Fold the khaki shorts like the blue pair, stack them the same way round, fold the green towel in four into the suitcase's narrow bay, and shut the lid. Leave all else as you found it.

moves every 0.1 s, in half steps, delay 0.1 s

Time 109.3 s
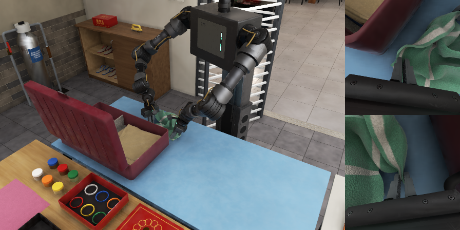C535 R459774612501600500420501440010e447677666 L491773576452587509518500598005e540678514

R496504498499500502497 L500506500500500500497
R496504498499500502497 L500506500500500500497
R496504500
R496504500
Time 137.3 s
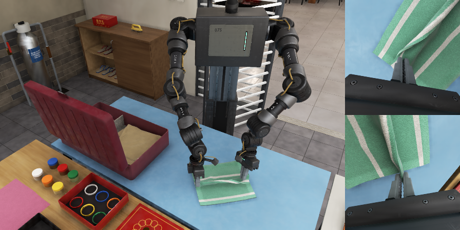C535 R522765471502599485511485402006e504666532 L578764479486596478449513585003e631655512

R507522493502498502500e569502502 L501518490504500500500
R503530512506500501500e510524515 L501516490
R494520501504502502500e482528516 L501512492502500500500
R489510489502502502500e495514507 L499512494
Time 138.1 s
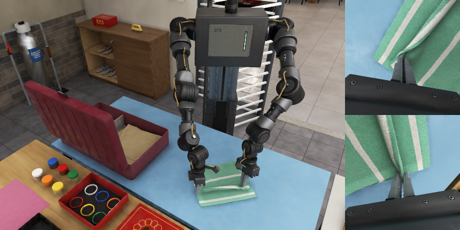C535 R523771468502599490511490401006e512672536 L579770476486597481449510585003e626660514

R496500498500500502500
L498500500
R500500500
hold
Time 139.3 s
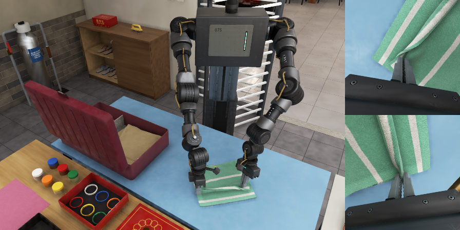C535 R523771468501600490510490401006e513672536 L579771476486597481449509585003e626660514

hold
R498500498496500498500e485516510 L502500498
R500500498494500499500e476530519 L502500496
R498502502494500499500e475536525 L501502494
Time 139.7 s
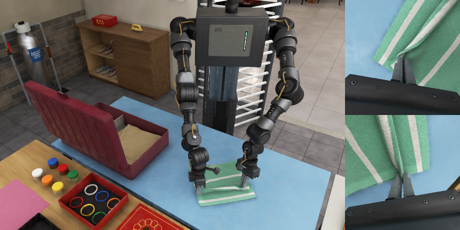C535 R523771467501599488510488401006e511675538 L579771475486597481449509585003e626660514

R500500502494500499500 L501502494
R498500500492500499500 L501502494
L503502494
R500500500496500500500
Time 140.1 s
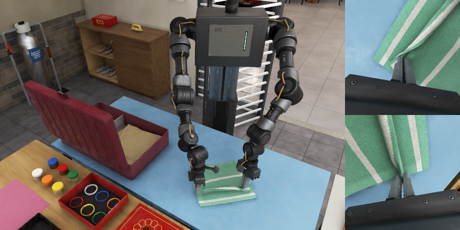C535 R523771468502599483510483402006e507681542 L579771474486597481449509585003e625661515

hold
R500502502
hold
hold
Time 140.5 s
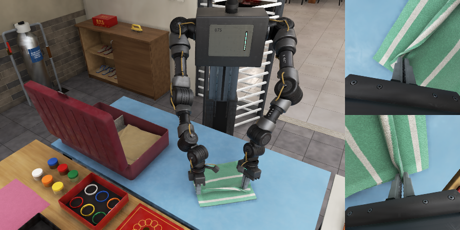C535 R523771468502598482510482402006e506682543 L579771474486597481449509585003e625661515

hold
R502498496498500498505 L502498500500498500510
R503498494496500498508 L502498498500498500515
R503500494494500499500
R501500494494500499512 L500498498502500500522
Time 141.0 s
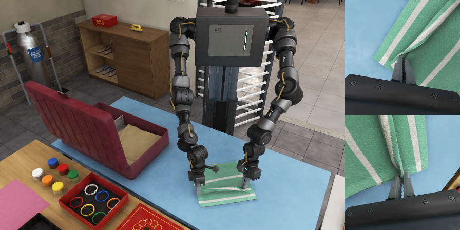C535 R523771467503598481510480402014e506683544 L580771473486597481448510585012e625661514

R501498494494500499500 L500498498
R503498494494500501500
R502500498496500500500
L500498500
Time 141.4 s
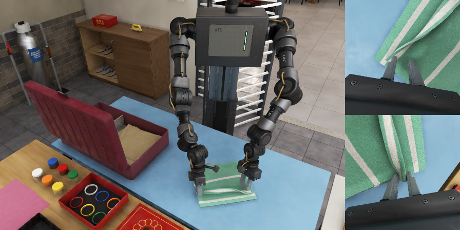C535 R524771466503597476510476403021e505684545 L580771473486597481448509585027e625661515

hold
R500500500
hold
hold
R503498496496500500500 L502496498498500500503
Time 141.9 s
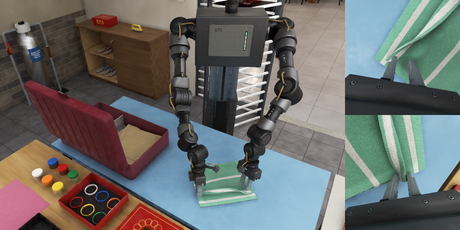C535 R524771466503597476510476404021e505685545 L580770473486597481448509585027e625660514

R505498489490500499500 L502492496498500500507
R508500483486500498500 L503486494496500498500
R510498479484500498500 L503482492496500498504
R511498476482500498500 L505480489496500500500
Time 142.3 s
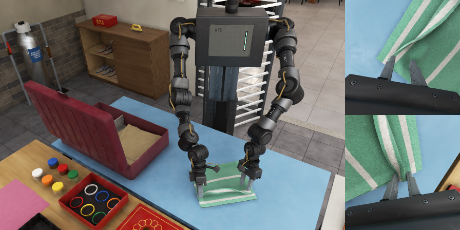C535 R525771462504595468510468406021e505686547 L580768472487597479448511585038e626659513

R511498474480500498500 L505480489496500500500
R513496470480498498500 L507478489494502499500
R514496468480498498500 L507476487492502499504
R514496468482500498500 L506476485492500499500
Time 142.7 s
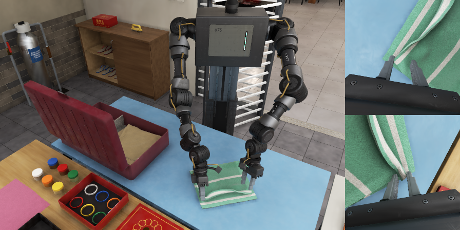C535 R528770457505589455510455411021e506687548 L581763469487596475449515584042e629655512

R512496468482500498500 L506478485494500499500
R509496473484500498500 L507476487494500499500
R504498483488500497504 L505476491494500501500
R499492492 L504478498494500501500e511478491
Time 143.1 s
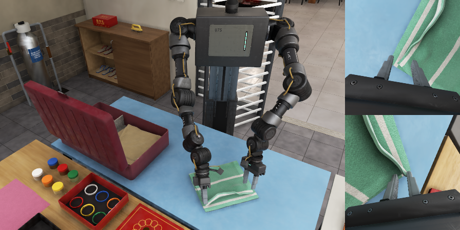C535 R529770451506584446509445417021e509686547 L583759467487595471449519584042e632652510

R496486497498500500506 L504480502494500499503e509478493
R494478499 L504478502
R494472499502500500503 L507480505496500500500
R492466501 L509480505496500500500
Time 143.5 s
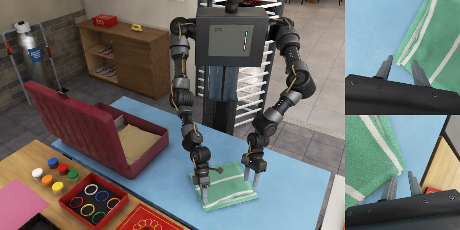C535 R528766451506584445509445417030e505688549 L583755467488594467449522583045e635648509

R492462501502500502500 L509482509496500498500
R494462503502500502500 L507484509496500498500
R493464505502500500503 L507486511
R493470505 L507488507498500500500
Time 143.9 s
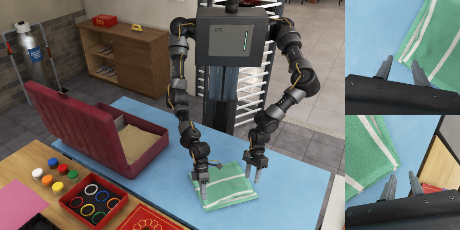C535 R527758451506584447509446416033e501690551 L585751469488593465449525582045e638645508

R493480505 L505492505498500500500
R496488500
hold
hold
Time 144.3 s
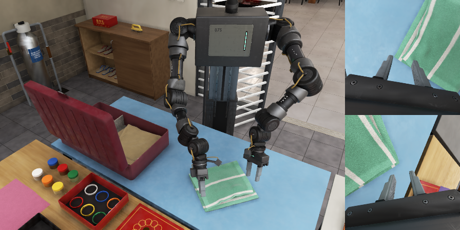C535 R526755452506584447509446416033e499690552 L586750469488593464449525582045e640645508

hold
hold
B504500496
B516500483
R500502500 B530499468
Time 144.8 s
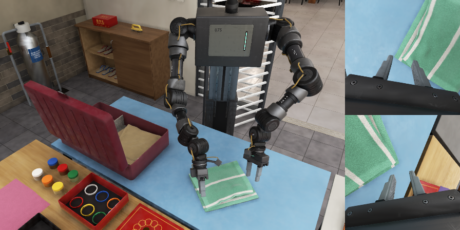C535 R523754451505584446508446416033e497690551 L583750468487592464450526583045e637645504

R493508495 B538499460
R490512491 L492508489 B536499463
R495506495502500500500 B523500477
hold
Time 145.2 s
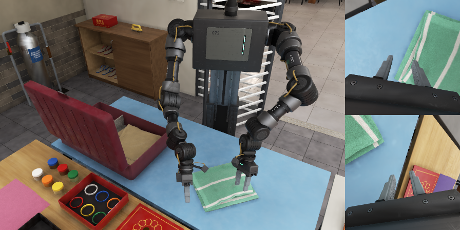C535 R503757442500585447500447415033e488690545 L565751452484593466458525587045e622645485

R512484516 L512488518
hold
hold
hold
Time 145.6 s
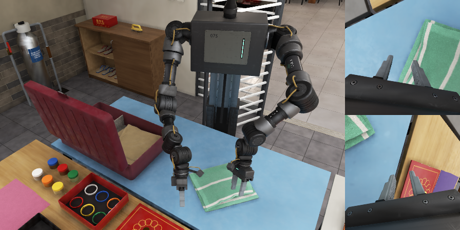C535 R503755442500585447500447415033e487692547 L565750453484593466459525588045e624644485

hold
hold
hold
hold
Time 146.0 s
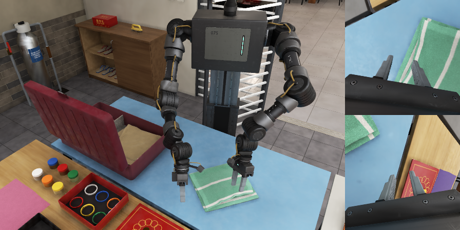C535 R503756442500585447499447415033e488690545 L564751453484593466459525588045e623645485

hold
R504488526501504498500 L500492510499506496500
R504494534504510493503 L499498502500514492500
R505500546508516490500 L499504494501522487500
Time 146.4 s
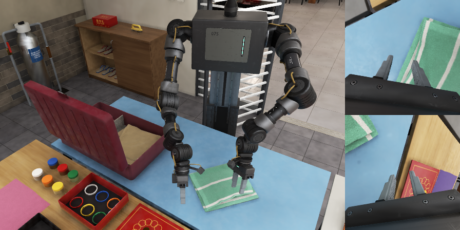C535 R504754445500585448497448415033e488692548 L565750454485593466462526589045e621644485

R509498555509520487505 L499506494503528485500
R515494562509522487500 L500502500502530483500e478496501
R518492566509522487500 L503498503502530483500
R520494565509522487500 L501498504502530483500e480500503
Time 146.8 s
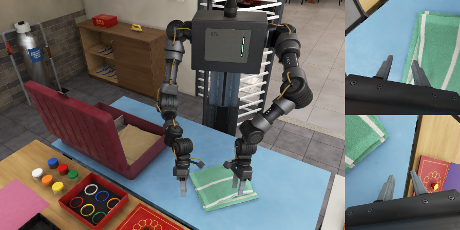C535 R506754456500588453481454413038e489700558 L565751453489595470482528594045e617643485

R520496559509522487504 L500502502502530483503
R523500554509522487500 L500506500502532483500e481504505
R523500554509522487500 L501504498502532483500
R523500554509522487500 L502502501502530483500e483510506
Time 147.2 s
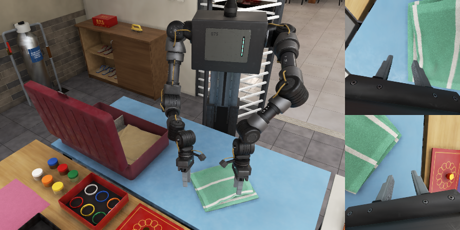C535 R510753468501591458464462415042e495706567 L565751453494596474507527596048e613643486

R527500553511522487505 L502500501502530481500
R527500553511522485500 L501504504502530483500e477510508
R529500551509520486500 L500504502502530483500
R528502549509522487500 L502506501502530483500e482514509
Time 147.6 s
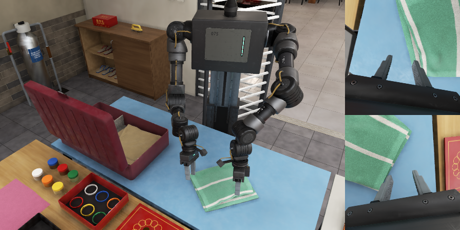C535 R516753481505593465446473421047e503709575 L565752453501597476533522592048e609645488

R532500546509522487500 L502504500502530483500
R531500544510522489500 L502506501503532485500e485510508
R536502545510524491503 L499504502501534487500
R539504544509526494500 L496504509502532489500e497510505
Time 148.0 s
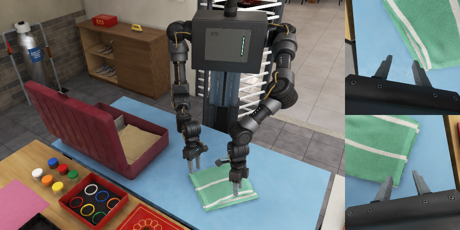C535 R522753489507595470433482428047e509711582 L566753453505597477553517583048e605647489

R545504543507526494500 L493504512504534491500
R550506544507526494500 L492508516504534493500
R551508541509526496500 L490508519504534493500
R555512538509526496500 L489510523504534493500e497510505
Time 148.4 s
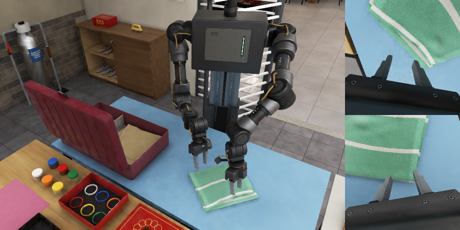C535 R531754497506596473420489441050e509713586 L564754456506597478572512568048e604648490

R554514536507526494500 L487510524504534493500
R551516533507524494500 L489514521505534495500
R548518528509524494500 L489516521505534495500e493512506
R542520521509526496500 L490520519504534493500e494520510
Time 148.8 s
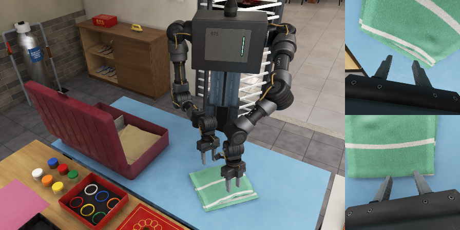C535 R542757504505597478410494456050e509713587 L562757461505598479587506549048e603650491

R534522514507526496500 L491522514504532493500
R523526509507522496500 L496526507505528495500
R511530503510516498500 L497530505505520497500
R504536501510508500500 L499536502504512499500e494536518
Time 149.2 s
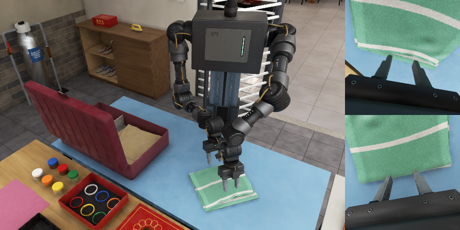C535 R548762507504598483404499471050e511712586 L560762463505598482595501530048e600654493

R502536500509502502500 L500538500504504501500
R500524500 L502526500
L500508500
hold
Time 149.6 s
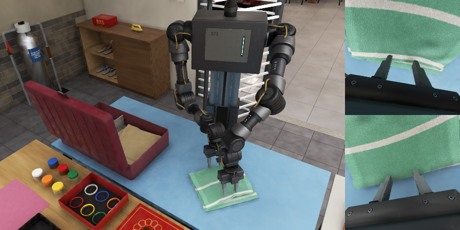C535 R548768507503599488404499474050e513712584 L560768463504599484596500527048e599659496

hold
hold
R500506498 L498506500
R499510496 L498510500
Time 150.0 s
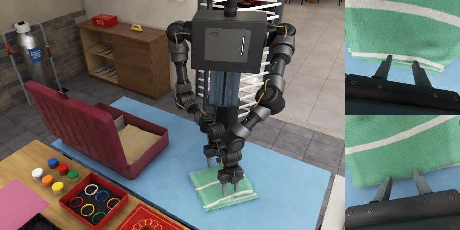C535 R548768507503599487404499473050e513712584 L560768463504599484596500527048e599659496

R499512494 L496514501502500500500
R497510495501500498500 L496512501
R497510497 L497512503
R500510498 L497510503
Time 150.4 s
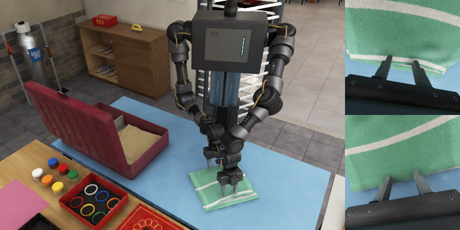C535 R548770506504599488404500473050e514711583 L559770463504599485596500527048e596662498

R500506498 L498506500
R500502498500500500497
R498500499500500500496
R500500500500500500510
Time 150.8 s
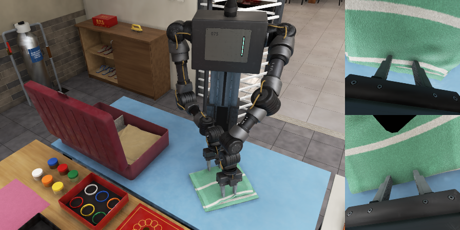C535 R548771506504599488404501473046e514711583 L559771464504599485596500527048e596662499

R500500500500500500503
hold
hold
hold
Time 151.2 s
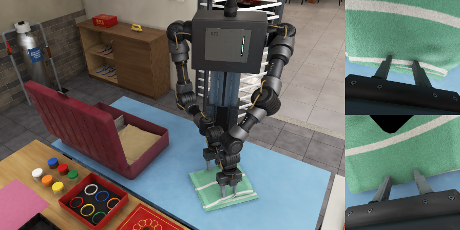C535 R548771506504599488404501473049e514711583 L559771464504599485596500527048e596662499

hold
L500502500
R500502500 L500504500
R500506500 L500506500
R500506500 L500506500
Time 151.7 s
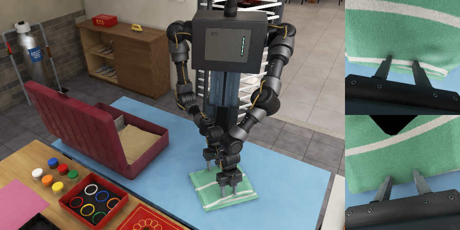C535 R548772506504599488404501473049e514711583 L559772463504599485596500527048e595663500

R500506500 L500506500
R500506500 L500506500
R500506500 L500506500
R500506500 L500506498
